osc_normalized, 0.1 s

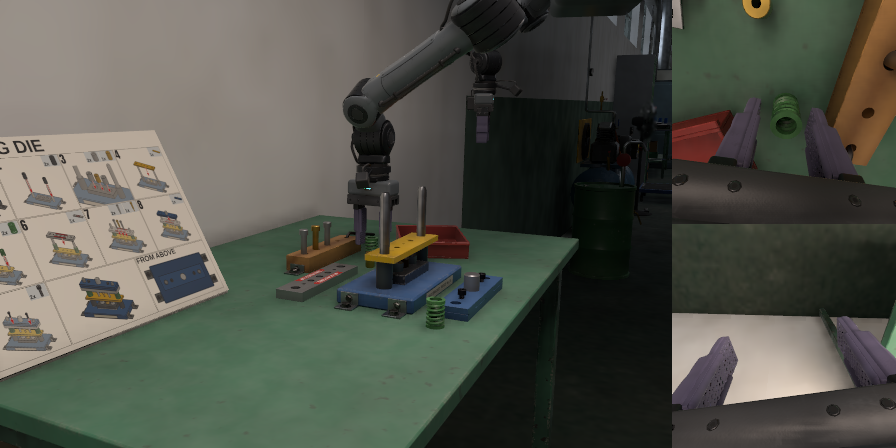R 244 -307 1067, 0 0 -100, 0 100 0, 94. L 423 316 887, 0 1 -100, 98 -21 0, 43. Base. Camera 139 1605 1160, 27 -95 -18, -96 -27 0

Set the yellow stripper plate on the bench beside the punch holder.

[0.000, 0.000, 0.000, 0.000, 0.000, 0.000, -1.00, 0.000, 0.002, 0.075, 0.000, 0.000, 0.000, 0.09, 0.000, 0.000, 0.000]
